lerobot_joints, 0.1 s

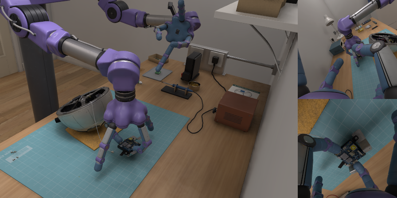R joints 54 4 32 32 -98 36, 775 -311 796, 8 -1 -100, 98 -16 8, 49, tips 0 -34 164, 127 0 171, 1 35 165, -127 0 172. L joints 45 2 51 122 -110 56, 734 16 1066, 3 -100 -9, -97 -5 24, 38, tips 0 29 179, 146 0 158, 0 -28 179, -146 0 158. Camera 1091 -835 1336, -38 78 -50, 88 47 8
{"right_j1.pos": 53.6, "right_j2.pos": 4.0, "right_j3.pos": 32.3, "right_j4.pos": 31.8, "right_j5.pos": -97.6, "right_j6.pos": 35.5, "right_grip.pos": 25, "right_thumb_x.pos": 0.0, "right_thumb_y.pos": -34.0, "right_thumb_z.pos": 164.3, "right_index_x.pos": 127.3, "right_index_y.pos": 0.0, "right_index_z.pos": 170.8, "right_middle_x.pos": 0.6, "right_middle_y.pos": 34.8, "right_middle_z.pos": 165.1, "right_ring_x.pos": -126.6, "right_ring_y.pos": 0.0, "right_ring_z.pos": 171.6, "left_j1.pos": 45.3, "left_j2.pos": 2.1, "left_j3.pos": 51.2, "left_j4.pos": 122.0, "left_j5.pos": -110.1, "left_j6.pos": 56.3, "left_grip.pos": 19, "left_thumb_x.pos": 0.0, "left_thumb_y.pos": 29.1, "left_thumb_z.pos": 179.1, "left_index_x.pos": 145.5, "left_index_y.pos": 0.0, "left_index_z.pos": 158.0, "left_middle_x.pos": 0.0, "left_middle_y.pos": -28.3, "left_middle_z.pos": 178.5, "left_ring_x.pos": -145.5, "left_ring_y.pos": 0.0, "left_ring_z.pos": 158.0}

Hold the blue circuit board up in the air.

{"right_j1.pos": 51.2, "right_j2.pos": 3.2, "right_j3.pos": 39.0, "right_j4.pos": 32.7, "right_j5.pos": -100.5, "right_j6.pos": 31.2, "right_grip.pos": 18, "right_thumb_x.pos": 0.0, "right_thumb_y.pos": -24.0, "right_thumb_z.pos": 158.3, "right_index_x.pos": 122.3, "right_index_y.pos": 0.0, "right_index_z.pos": 173.8, "right_middle_x.pos": -0.4, "right_middle_y.pos": 18.8, "right_middle_z.pos": 156.1, "right_ring_x.pos": -122.6, "right_ring_y.pos": 0.0, "right_ring_z.pos": 173.6, "left_j1.pos": 45.2, "left_j2.pos": 2.1, "left_j3.pos": 51.3, "left_j4.pos": 121.9, "left_j5.pos": -110.1, "left_j6.pos": 56.3, "left_grip.pos": 19, "left_thumb_x.pos": 0.0, "left_thumb_y.pos": 29.2, "left_thumb_z.pos": 178.4, "left_index_x.pos": 145.9, "left_index_y.pos": 0.0, "left_index_z.pos": 157.7, "left_middle_x.pos": 0.0, "left_middle_y.pos": -28.9, "left_middle_z.pos": 178.5, "left_ring_x.pos": -145.9, "left_ring_y.pos": 0.0, "left_ring_z.pos": 157.7}
